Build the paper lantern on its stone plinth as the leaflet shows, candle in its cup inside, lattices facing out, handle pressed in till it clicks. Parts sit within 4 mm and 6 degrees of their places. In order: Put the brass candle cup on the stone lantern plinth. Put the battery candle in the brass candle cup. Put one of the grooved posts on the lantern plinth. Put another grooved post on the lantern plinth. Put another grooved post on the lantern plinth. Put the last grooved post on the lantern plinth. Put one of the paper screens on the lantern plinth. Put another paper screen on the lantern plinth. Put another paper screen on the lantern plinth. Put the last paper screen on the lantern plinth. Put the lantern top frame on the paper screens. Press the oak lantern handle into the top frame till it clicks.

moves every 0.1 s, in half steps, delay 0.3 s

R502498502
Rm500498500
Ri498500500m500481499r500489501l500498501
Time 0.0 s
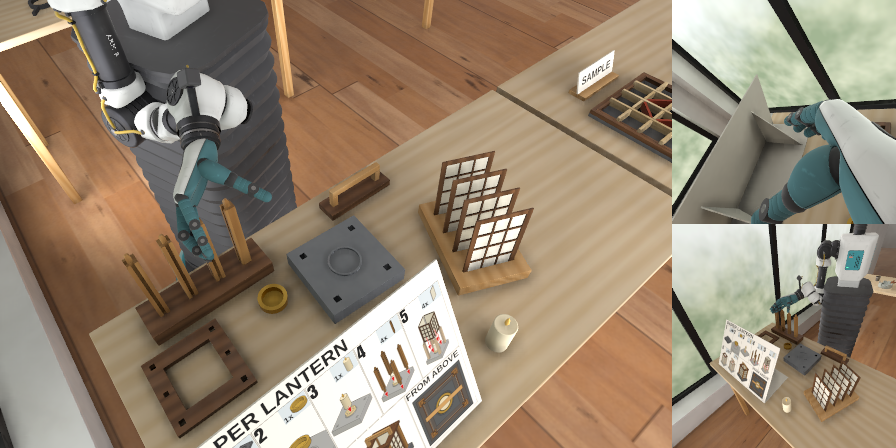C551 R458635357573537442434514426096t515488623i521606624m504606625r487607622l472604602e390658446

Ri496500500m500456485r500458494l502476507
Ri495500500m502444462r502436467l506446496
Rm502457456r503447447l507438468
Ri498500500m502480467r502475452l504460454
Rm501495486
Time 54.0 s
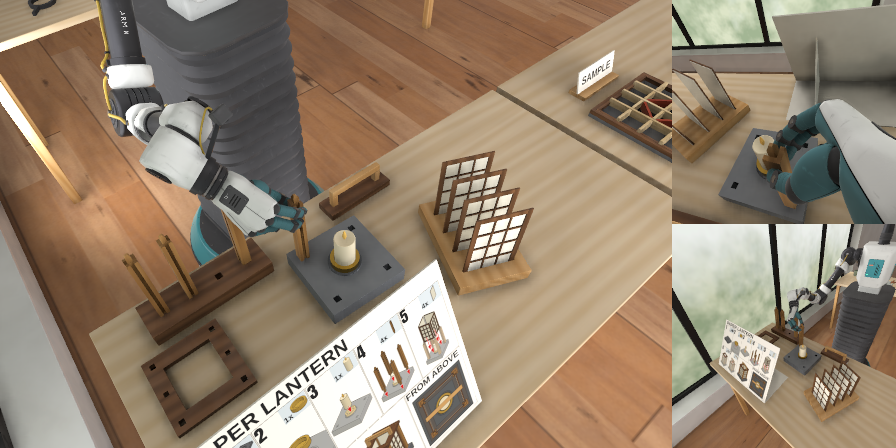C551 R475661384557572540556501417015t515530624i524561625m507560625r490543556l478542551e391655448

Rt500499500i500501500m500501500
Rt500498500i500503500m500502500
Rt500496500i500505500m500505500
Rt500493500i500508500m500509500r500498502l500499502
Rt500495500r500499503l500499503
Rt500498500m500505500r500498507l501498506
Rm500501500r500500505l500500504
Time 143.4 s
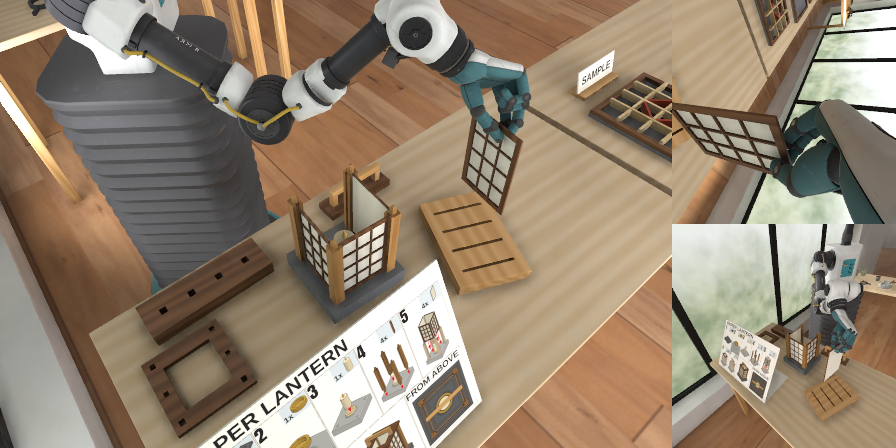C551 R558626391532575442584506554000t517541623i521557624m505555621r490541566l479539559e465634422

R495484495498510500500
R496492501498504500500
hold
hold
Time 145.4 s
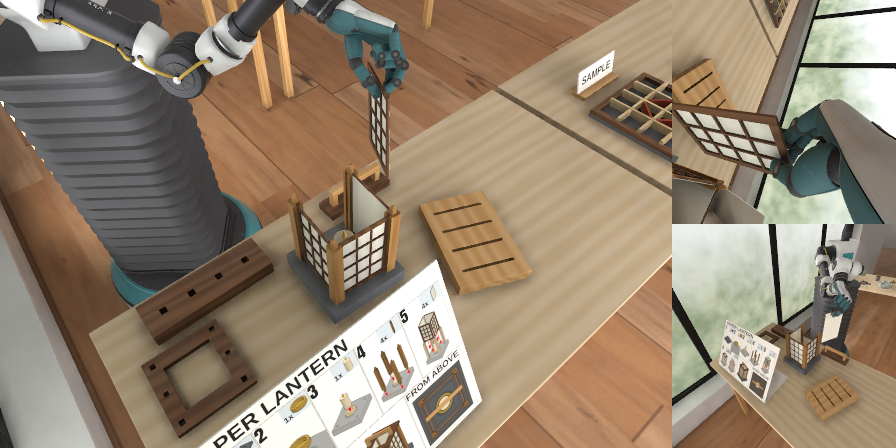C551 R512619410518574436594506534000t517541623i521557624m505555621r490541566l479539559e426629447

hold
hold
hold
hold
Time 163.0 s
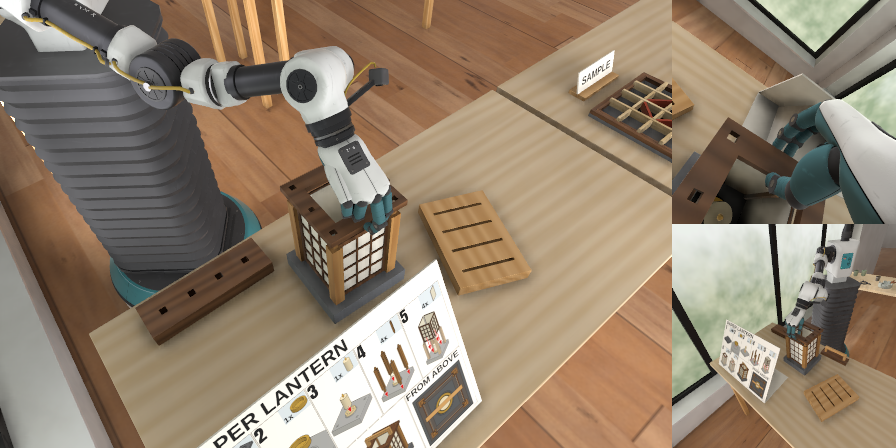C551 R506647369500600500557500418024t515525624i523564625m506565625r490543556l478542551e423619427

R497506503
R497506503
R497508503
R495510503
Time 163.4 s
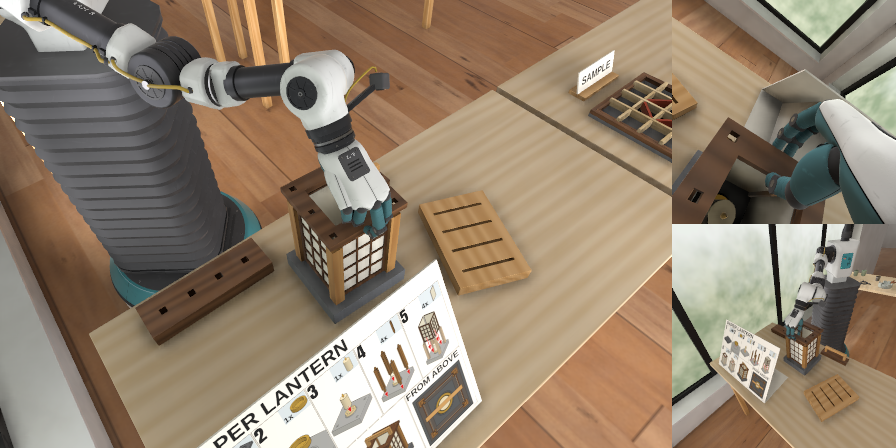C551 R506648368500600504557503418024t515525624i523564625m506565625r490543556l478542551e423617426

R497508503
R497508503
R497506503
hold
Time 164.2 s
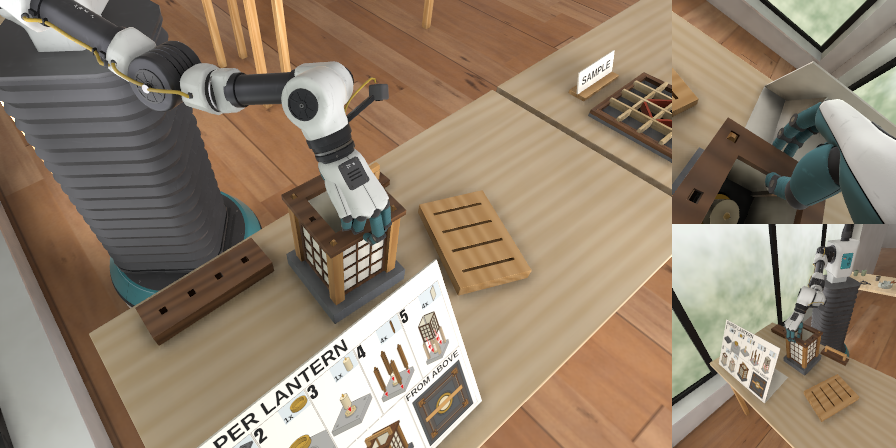C551 R506653368500600504557503418024t515525624i523564625m506565625r490543556l478542551e422619426

Rt500504499i500498499m500498499
Rt500499500i500502500m500501500
Rt500497500i500504500m500504500
Rt500495500i500507500m500507500r500500501l500500501
Rt500493500i500509500m500510500r500499502l500499503
R497496503t500495500m500507500r500498506l501497504
Rt500499500r500499504l501499504
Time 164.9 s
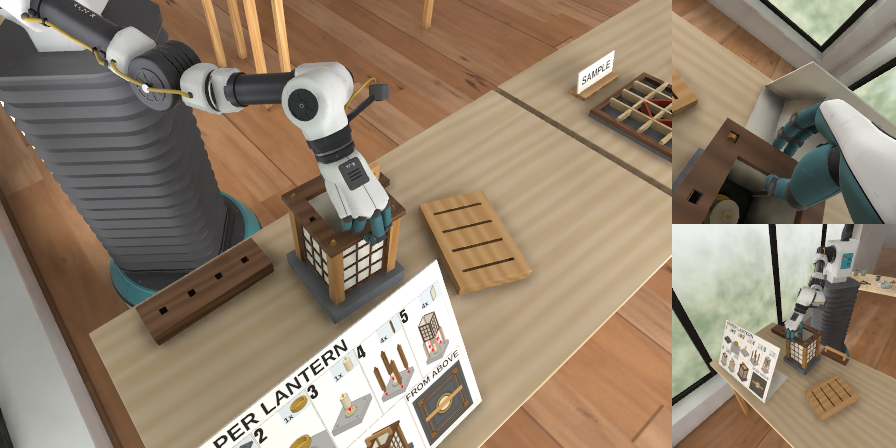C551 R506653368500600504557503418029t515523624i524567625m506566625r490543556l478542551e422619426

R497488503i500501500
R497466503r500498503l500500502
R497446507r500498504
R500440518l500500502
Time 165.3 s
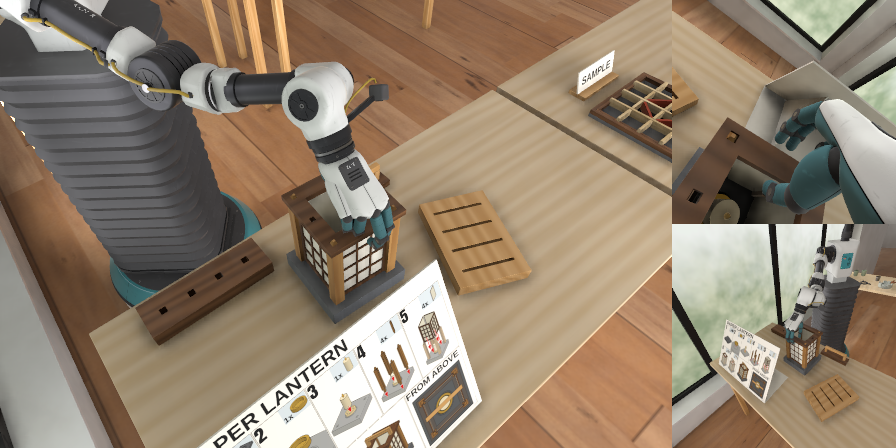C551 R506653368500600504557503418043t515517624i524575625m506575625r490541561l478539554e422619426

R503456540498498500500r500500502
R510476572496496501500r500501501l501500502
R516494599497496503500r500501501
R518502615497494503500
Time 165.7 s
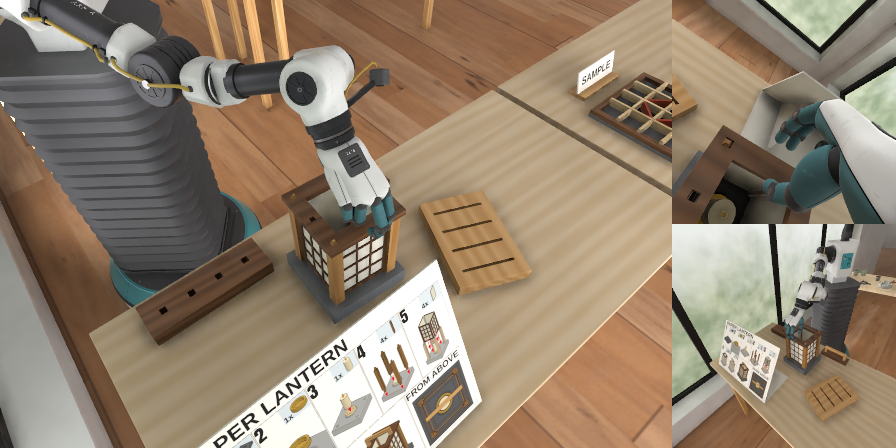C551 R506646369500600504557503418042t515518624i524575625m506575625r490539564l478539557e424617427

R517504619496494501500l500500501
R511510621496494501500
R504524618498496500500
R497540613500496500500
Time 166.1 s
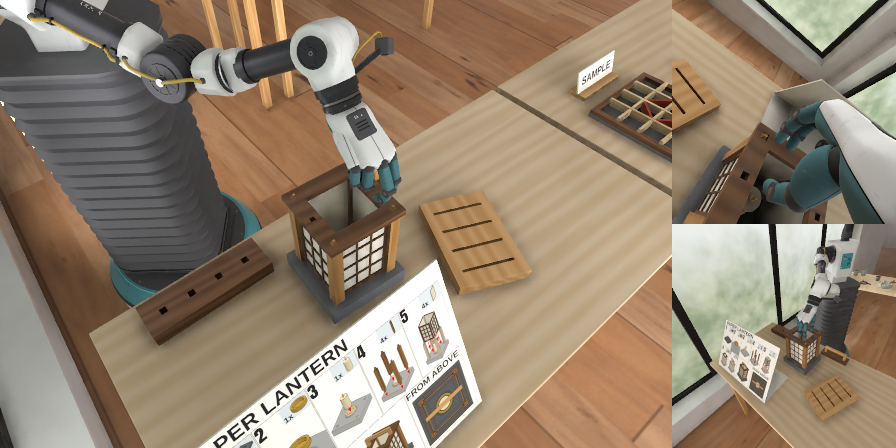C551 R509643386499600502559502419042t515518624i524575625m506575625r490540566l479539558e425622435

R488556603
R482570594500498498500
R476580583
R472590574
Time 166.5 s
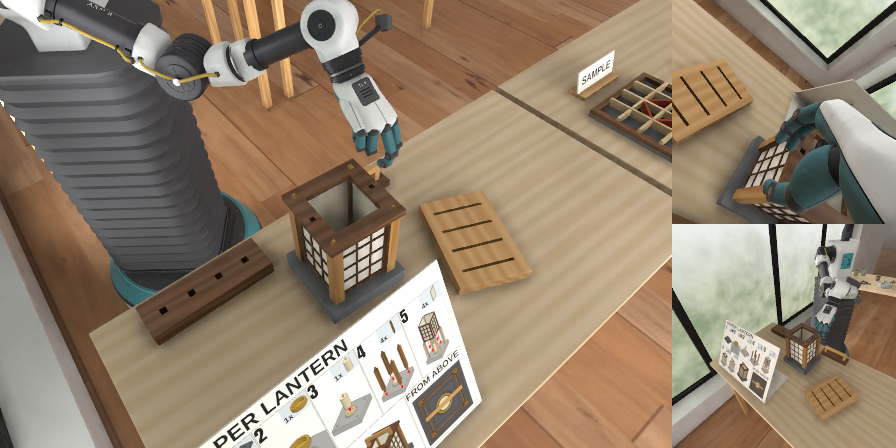C551 R511648408499600499561500421042t515518624i524575625m506575625r490540566l478539559e424630448

R471594564
R474594549502500498500
R479588535
R486572522
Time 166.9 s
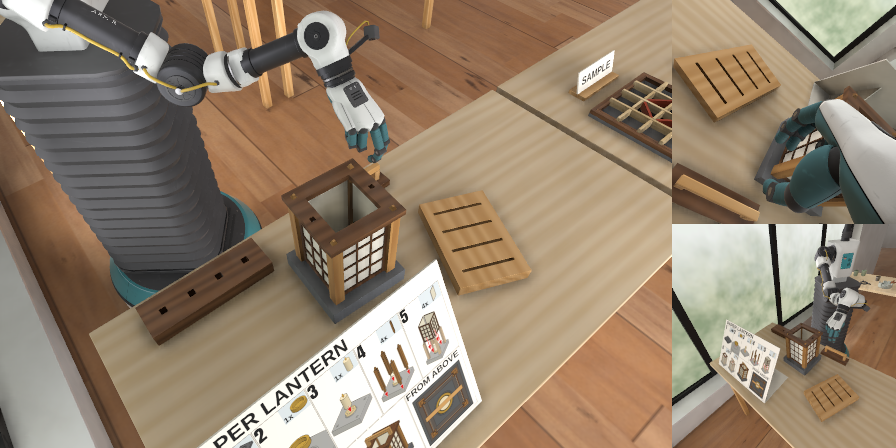C551 R507664425500600499562500422042t515518624i524575625m506575625r490540566l478539559e417642459

R494548512
R497522505
hold
hold
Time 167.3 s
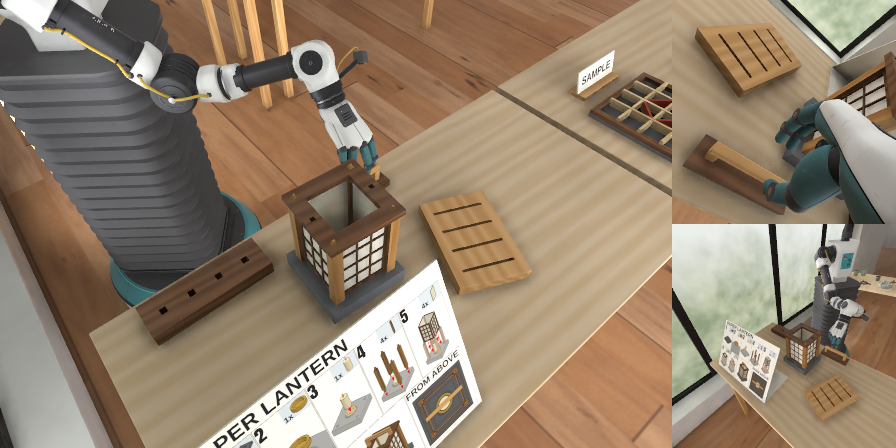C551 R503681433500600500562500422042t515518624i524575625m506575625r490540566l478539559e410650463

R498496500
hold
R498502500t500505500i500496500m500496500
R498518500498500500500
R496536501t500505500i500496500m500496500
R496542501t500504500i500496500m500496500
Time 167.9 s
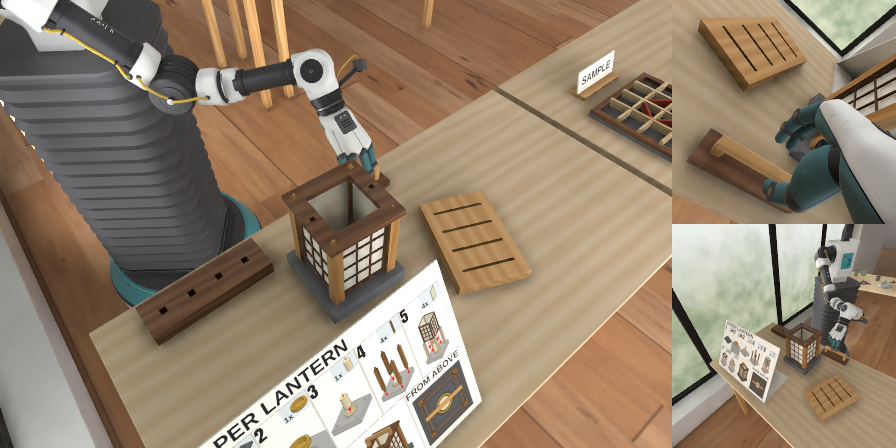C551 R503685433500600500562500422042t515518624i524575625m506575625r490540566l478539559e409651463

R496534501500502498500t500503500i500496500m500496500
R498516500t500503499i500499500m500499500
Rt500501500i500499500m500500501
Rt500503500i500499500m500499500
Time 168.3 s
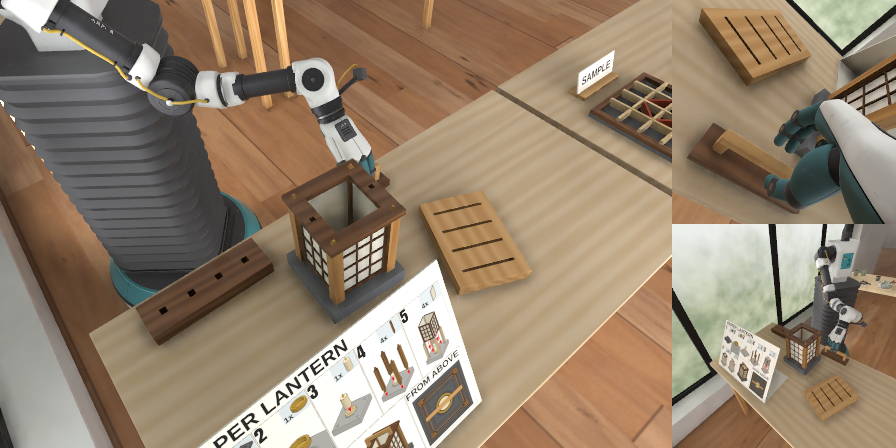C551 R503691433500600499562499422032t515524624i524571625m506571625r490540566l478539559e408652463

Rt500509498i499495499m500495499r500500498l501500498
R498496502t500501500i500499500m500499500r500499500l501500501
Rt500498500r500500501
Rm500501501r500500501
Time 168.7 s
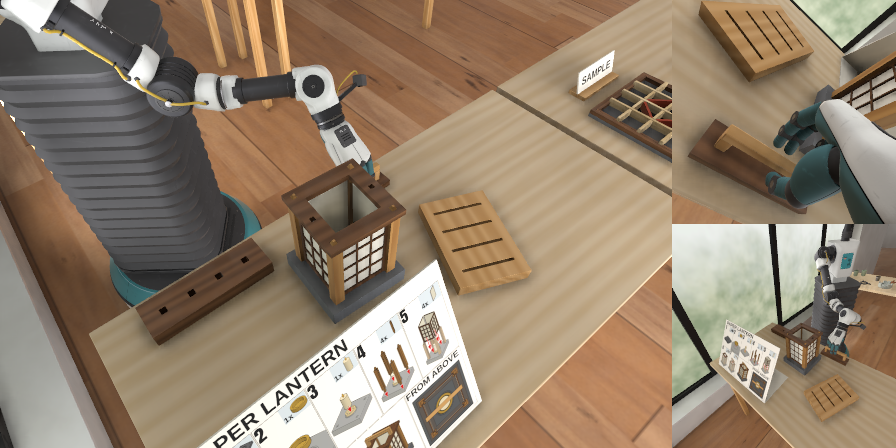C551 R503693433501600499561499421028t515526624i524568625m506569625r490540566l478539559e408652463

R500496500
hold
hold
hold
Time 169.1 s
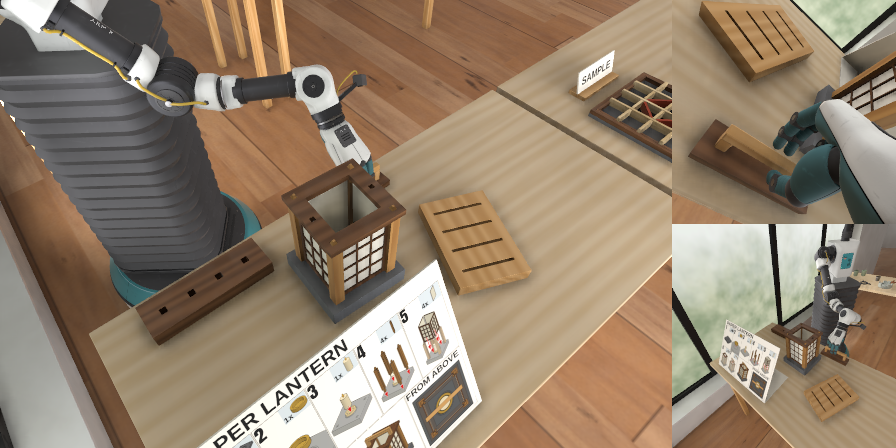C551 R503693433501600499561499421025t515527624i524567625m506568625r490540566l479539560e408652463

Rt500504500i500496500m500494499
hold
Ri500496500m500495500
Rt500503500i500496500m500496500
Rt500503500i500496500m500496500
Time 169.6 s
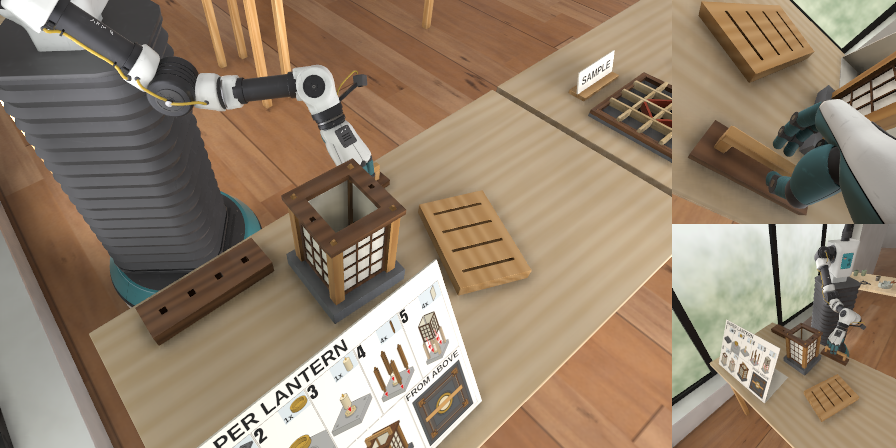C551 R503693432501600499561499421024t515527624i524567625m506566625r490540566l479539560e408652463

Ri500496500m500495500
Rt500503500i500495500m500495500
Rt500498500i500495500m500501500
Ri500495500
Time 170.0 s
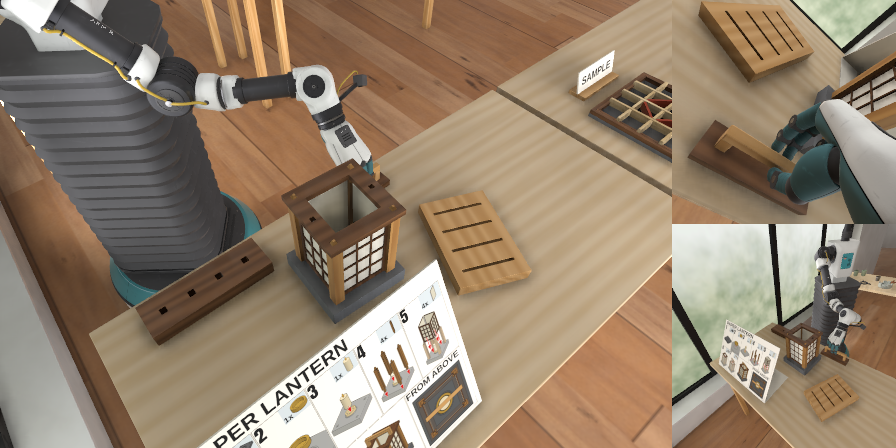C551 R503693432501600499561499421014t515531624i524561625m506560625r490540566l479539560e408652463

Rt500505499i500499499m500497499
Rt501513497i499497499m500493498r500500497l500500498
Rt501520494i498495497m500490496
R498488502i498493497r500500497l500500497
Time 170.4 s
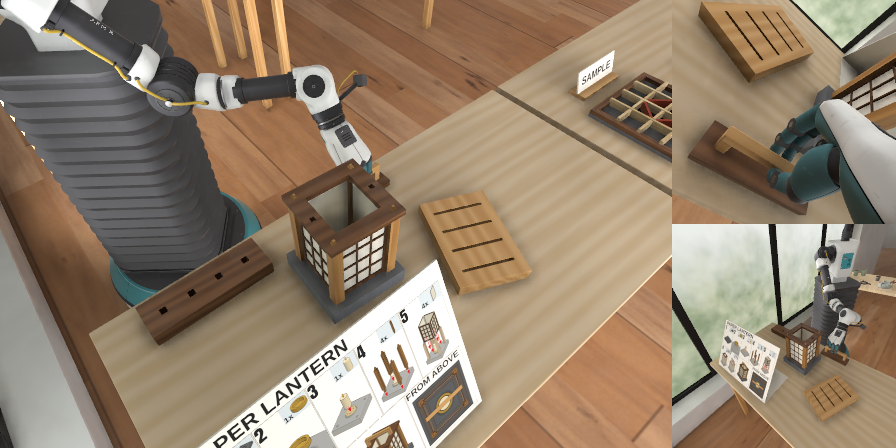C551 R503693432501600499561499421013t515530624i524557626m506559625r490540566l479539560e408652463

R498464502i498492497m499491496r500500497l501500497
R498434498r500500497
R494404493r500500497l501501498
R490388484498502500500r500500497l500500498
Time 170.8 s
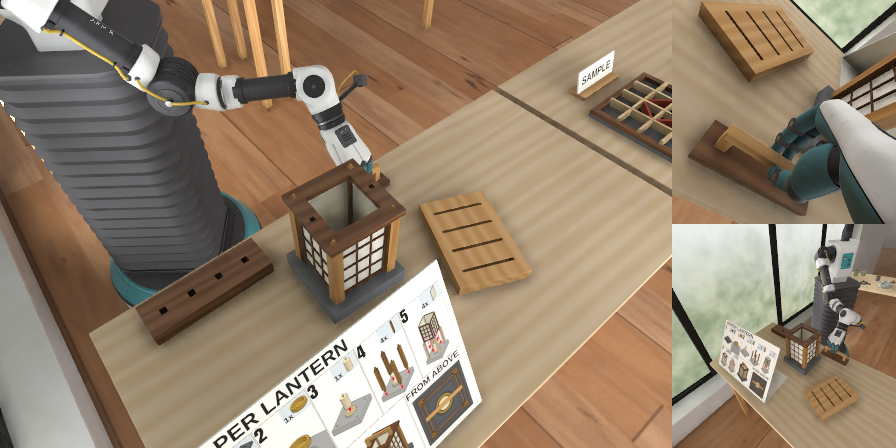C551 R503693432501600499561499421009t515533624i523558625m507557625r490540564l479540558e408652463

R486380474500506500500
R484378465500508502500m500491496r500501497l500500498
R480382455500510502500
R478386449500510502500
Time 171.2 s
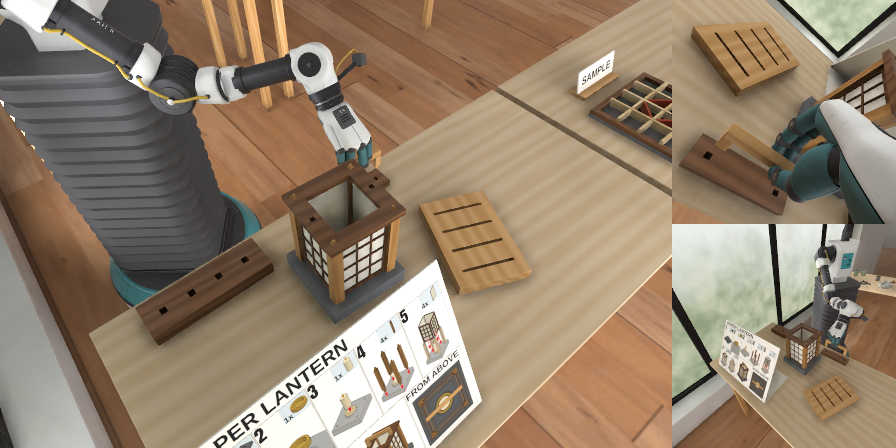C551 R503678431501600499561498421009t515533624i523558625m506557625r490540560l479540555e410650463

R477392442500510500500t501516495r500501498l500501498
R479394433500508500500
R483406426498506502500
R489420414i499492497r499502499l500501499
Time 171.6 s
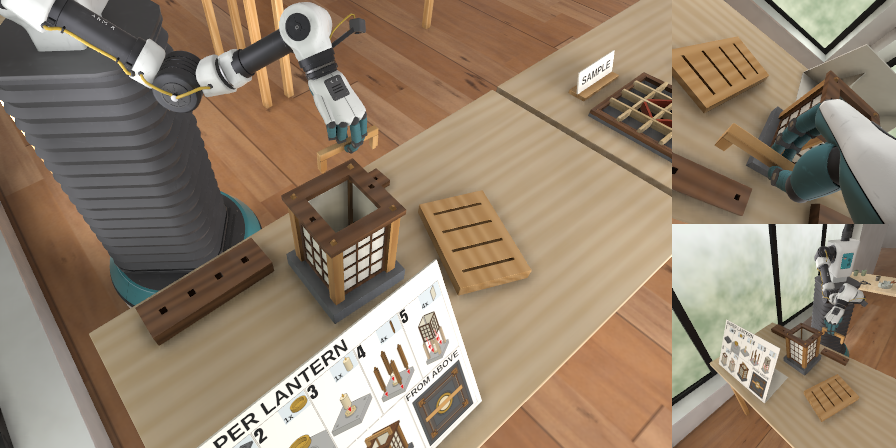C551 R499656423500600499556499417009t515533624i523557625m506557625r490541558l479540553e415644457

R499456404500500502500
R505484394500494500500
R505498392500492500500
R500500402500492498500
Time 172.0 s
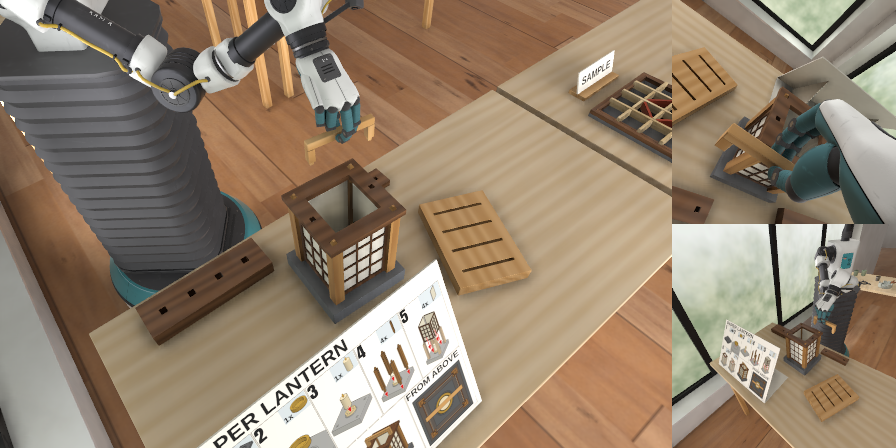C551 R496638408499600499553499415009t515533624i523557625m506557625r490542556l478541551e420636446

R498506427
R498512453500496498500
R498510482
hold
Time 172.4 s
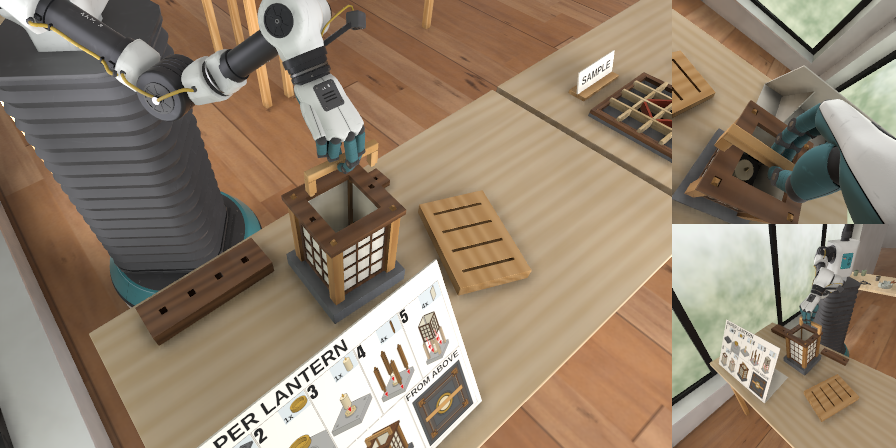C551 R497636387499600500556500417009t515533624i523557625m506557625r490543556l478542551e420630432

hold
R497494503
hold
R497496503498500498500
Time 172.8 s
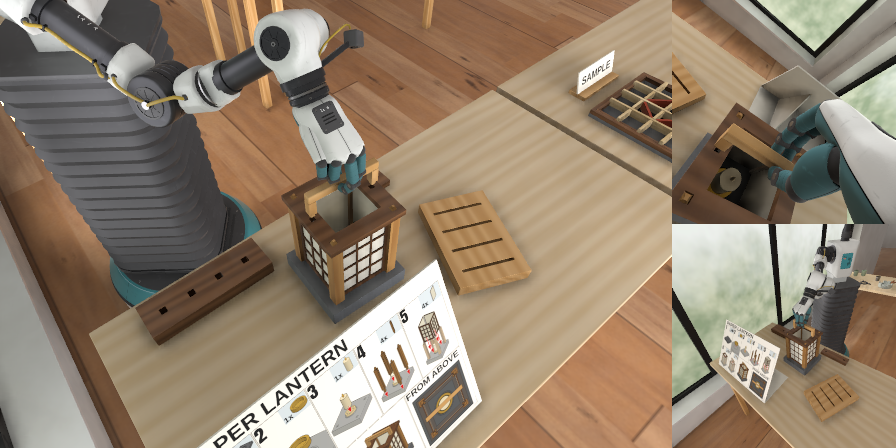C551 R497639381499600500558500418009t515533624i523557625m506557625r490543556l478542551e418629428

R497498505495498497500
R495502507494498499500
R497506507
R497510505
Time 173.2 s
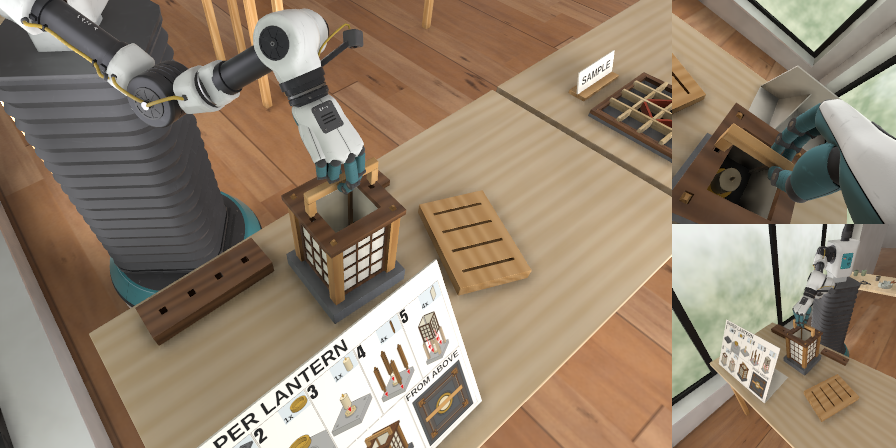C551 R497639381500600499557499418009t515533624i523557625m506557625r490543556l478542551e418630428

R498510502
R496510501
hold
hold
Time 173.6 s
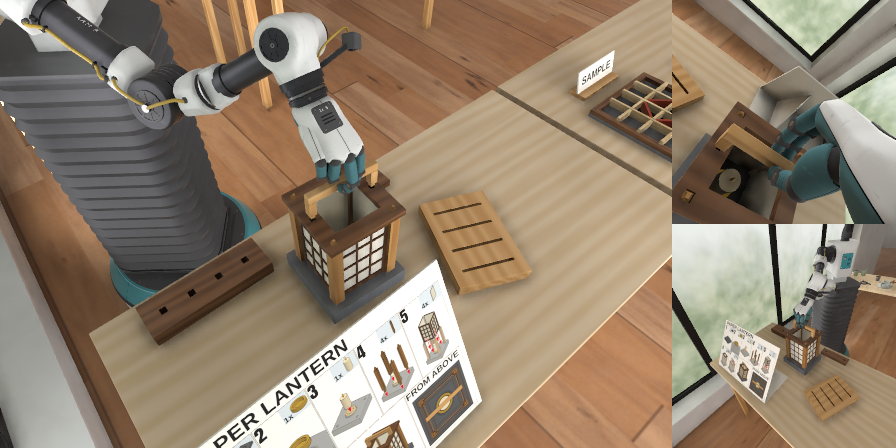C551 R497640381500600496558497419009t515533624i523557625m506557625r490543556l478542551e417632429

R498496502
hold
hold
Rt502524491i498489496m499486493r500500501l500500501
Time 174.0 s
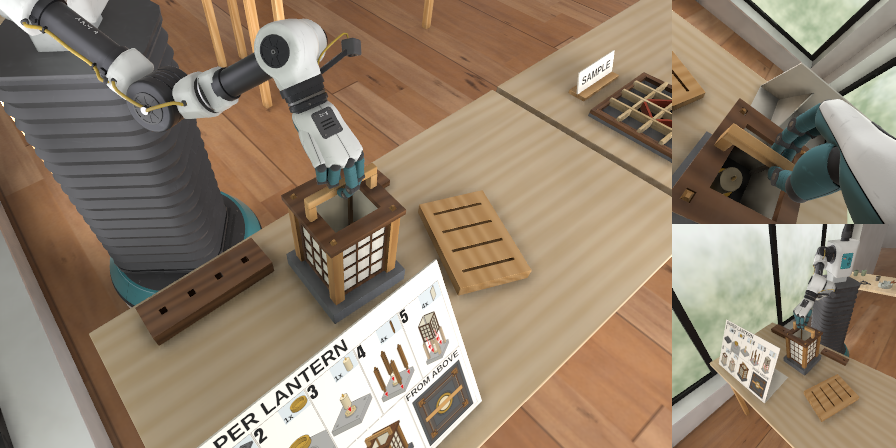C551 R497642381500600496558497419009t515533624i523557625m506557625r490543556l478542551e416633428

Rt504539480i497481492m498479488
R497496503t507547471i495476488m498475484
R497500503t507547470m497475483
R497506503t507548470m497474483r500500499
R497510503l501500499
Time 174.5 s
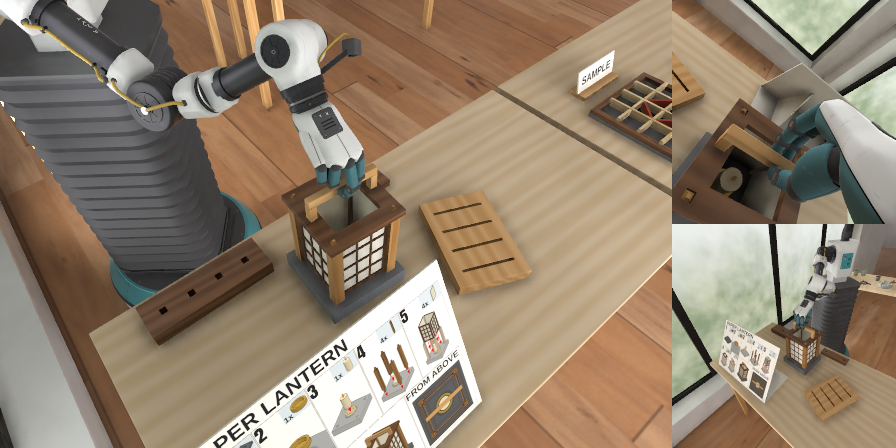C551 R497642381500600496558497419008t515533624i524557625m507556625r490543556l478542551e416633428

R497512503i493476488
R497516505
R497520505
R497526505
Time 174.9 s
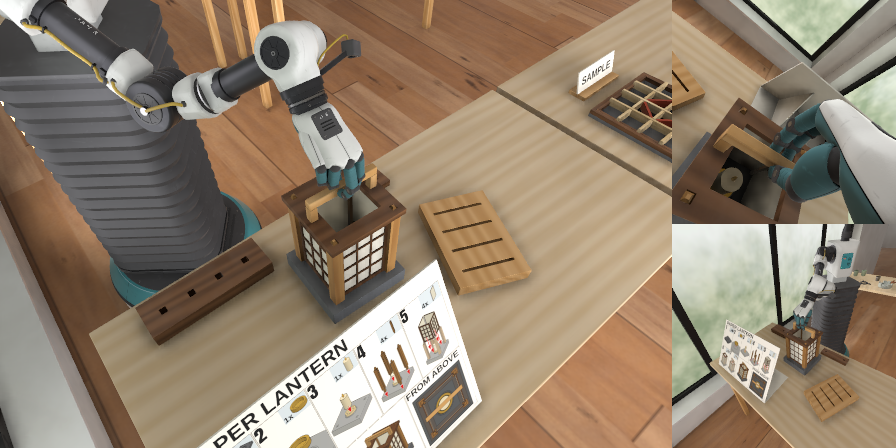C551 R497643381501600496558496419007t516534624i525556625m507556625r490543556l478542551e416633428

R497528503
R500498500500500500500t507547470i494475487m498474485
R498498502500500502500
hold
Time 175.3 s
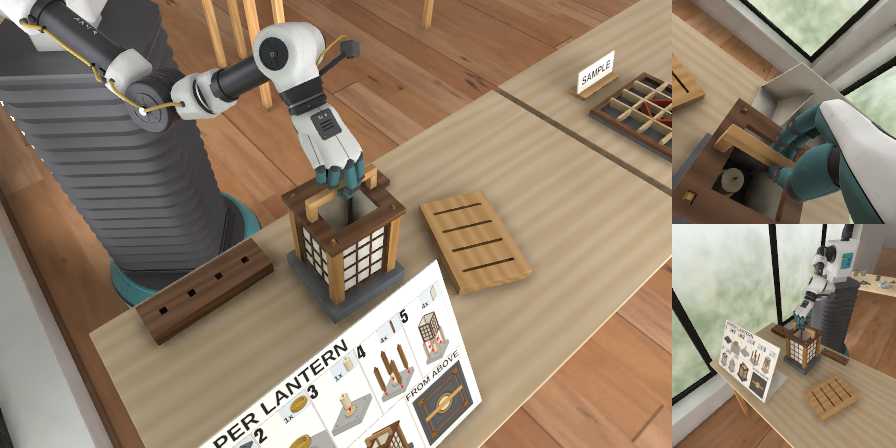C551 R497643381502600496558495419007t515535624i524557625m507557625r490543556l478542551e415634428

R497500503
hold
hold
hold
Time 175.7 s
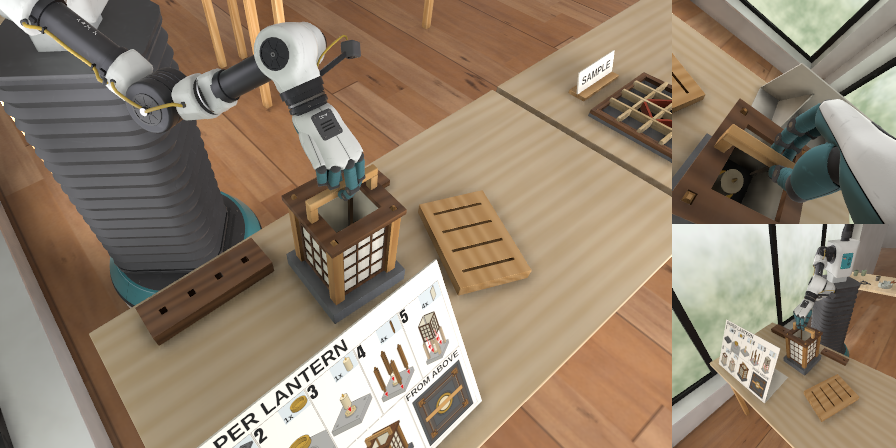C551 R497643381501600496558496419007t515534624i524557625m506556626r490543556l478542551e415633428

R497500503502500502500t504529487i497485494m499485492
Rt500503499i500499499m500498499
Rt500498500i500502500m500502500
Rt500497500i500504500m501504500
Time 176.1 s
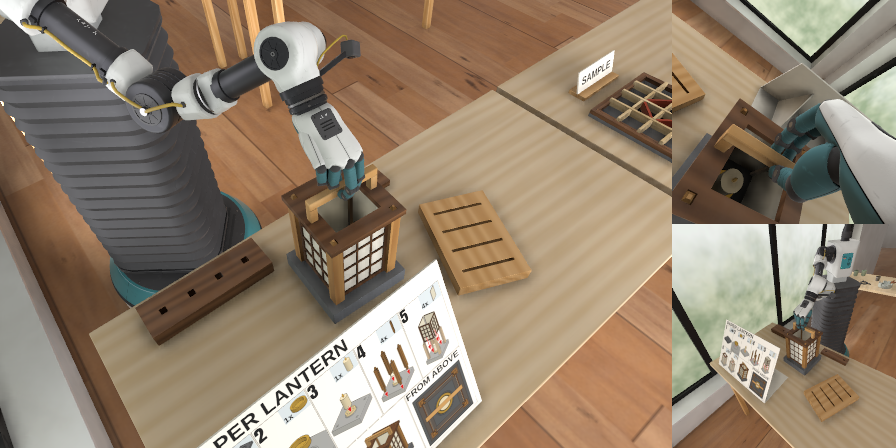C551 R497643381501600496558496419007t515534624i524557625m506556626r490543556l478542551e415634428

Rt500493500i500509500m501510500r500499502l500499501
Rt500489500i500514500m501514499r500499504l500498504
Rt500492500i499510500m501510499l501497504
Rt500496500i499504500m500504499r500499506l501499505
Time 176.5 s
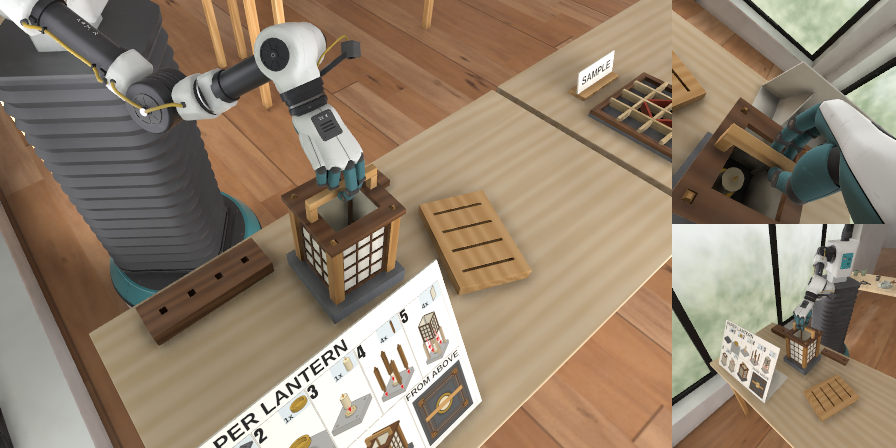C551 R497643381501600497558497419014t515531624i524560625m505560626r490543556l478542551e415633428

Rt500500501
Ri500499500m500499500r500500504l500500502
R496484501t500501500r500500502l500500502
R490462502502500498500r500500502
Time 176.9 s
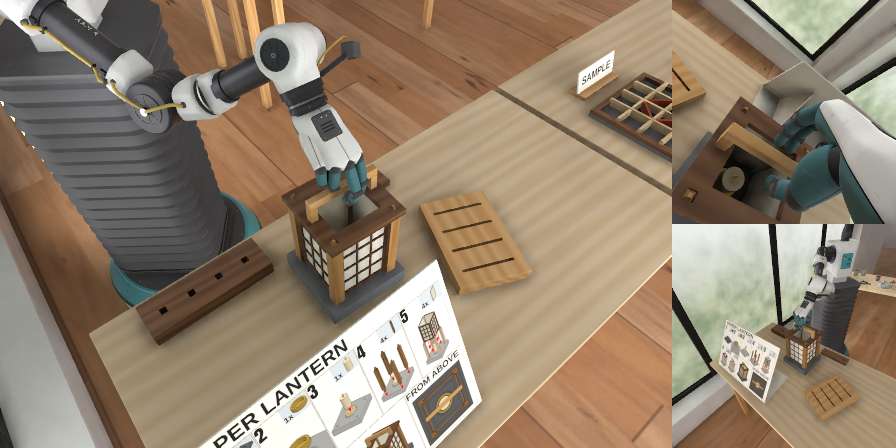C551 R497643381501600497558497419033t515523624i523571625m506571625r490541561l479539556e415633428

R475438499505500493500l500500502
R448424497511500483500r500500502
R427422496517500476500
R413426495521500473500
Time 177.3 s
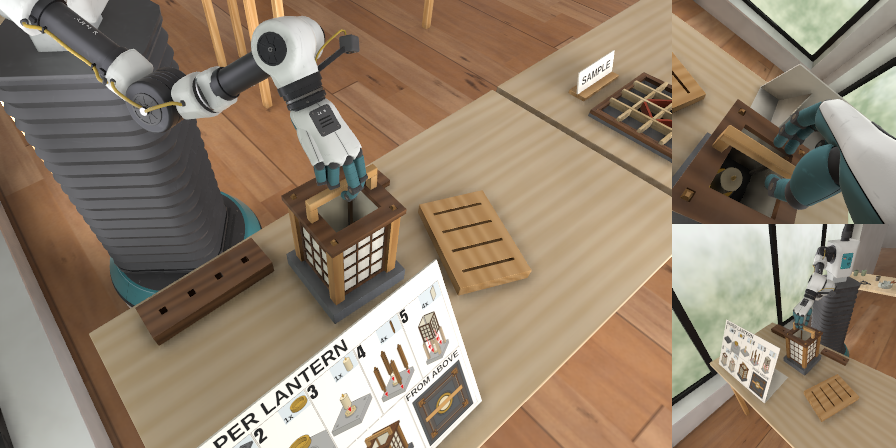C551 R496640382502600497558497419032t515524624i523570625m506570625r490541565l478539558e416633428

R420440498519500475500
R434454500516500480500
R460470503511498487500
R480482504
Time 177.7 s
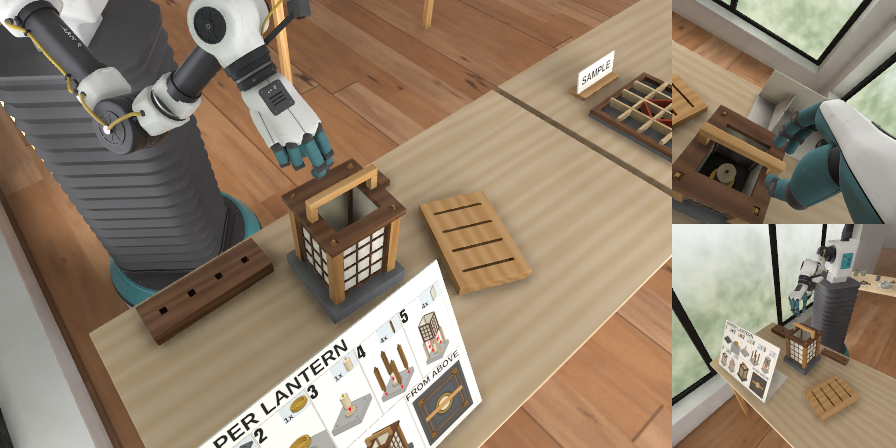C551 R483626381517598508557496418032t515524624i524570625m506570625r490541566l478539559e405634414

hold
hold
hold
hold
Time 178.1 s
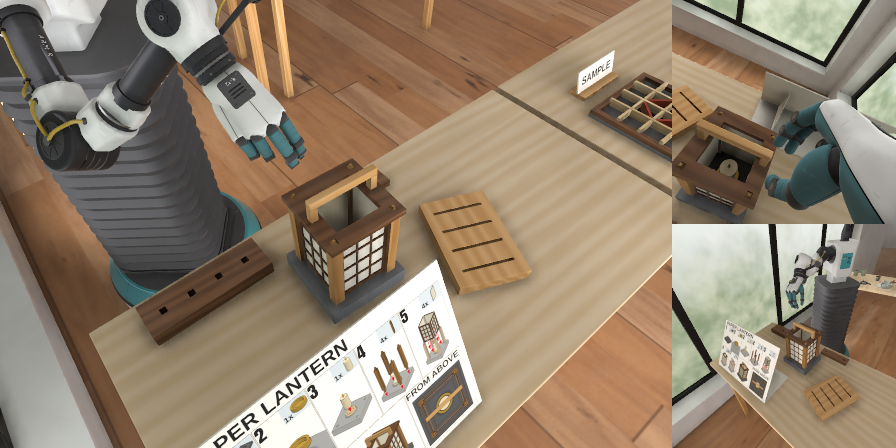C551 R476621381525596514558497418032t515524624i524570625m506570625r490541566l478539559e390630399

hold
hold
hold
hold
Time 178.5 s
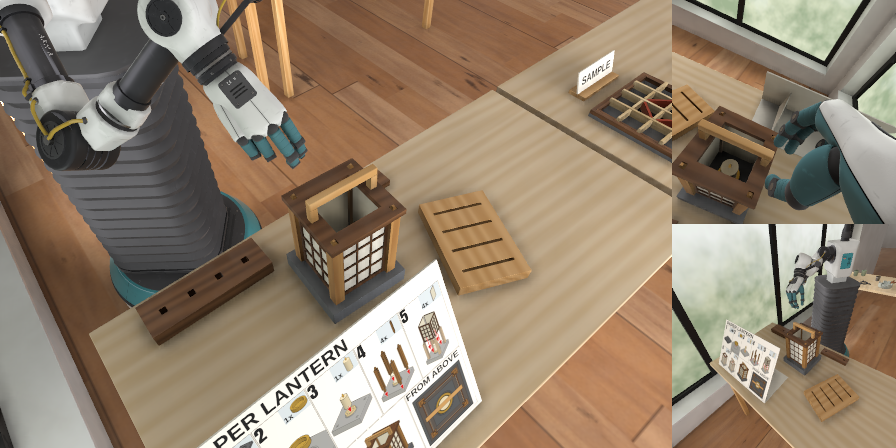C551 R476621381525596514558497418032t515524624i524570625m506570625r490541566l478539559e389629398

hold
hold
hold
hold
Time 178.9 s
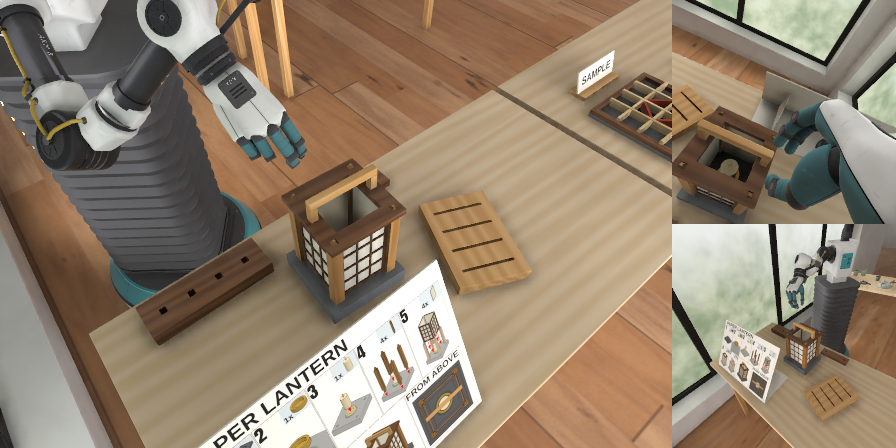C551 R476621381525596514558497418032t515524624i524570625m506570625r490541566l478539559e389629398

hold
hold
hold
hold
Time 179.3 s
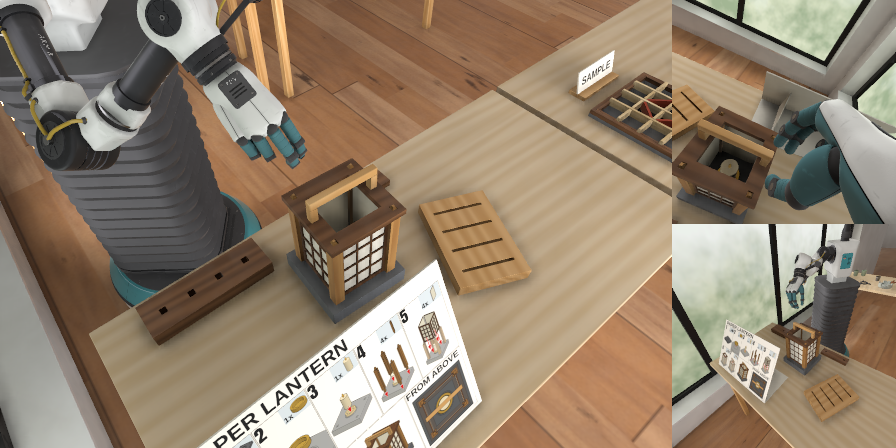C551 R476621381525596514558497418032t515524624i524570625m506570625r490541566l478539559e389629398

done
